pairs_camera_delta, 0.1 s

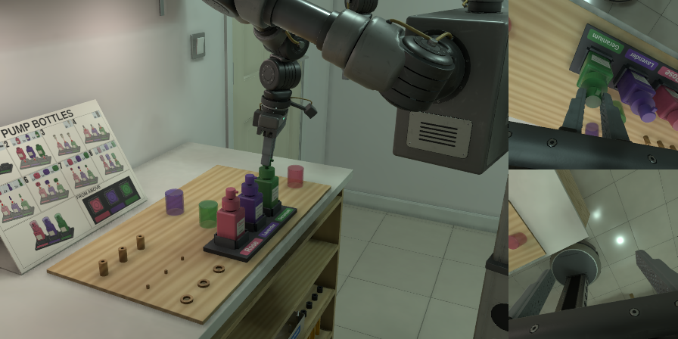R 307 -292 1596, 0 93 36, 64 -27 72, 110. L 31 -28 1284, -13 91 39, -25 35 -90, 21. Base. Camera 595, 0 -93 -36

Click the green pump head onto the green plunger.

R: position x=+0 y=+0 z=+0 | L: position x=+0 y=+2 z=+0 rotation rx=+0.1 ry=+0.0 rz=+0.1 grip=-11 | base forward=+0 left=+0 turn_left=+0.0
